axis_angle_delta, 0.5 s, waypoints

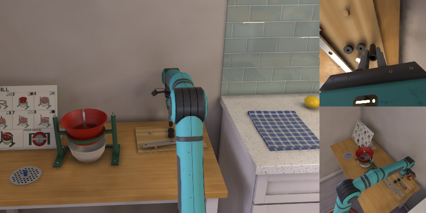R 840 -124 71, 0 0 -100, 99 -17 0, 20. Camera -682 284 902, 88 -20 -44, -23 -97 0

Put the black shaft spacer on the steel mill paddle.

position: -5.3 15.0 13.6; rotation: -0.40 -0.92 0.03 0.1; gripper: 0.0
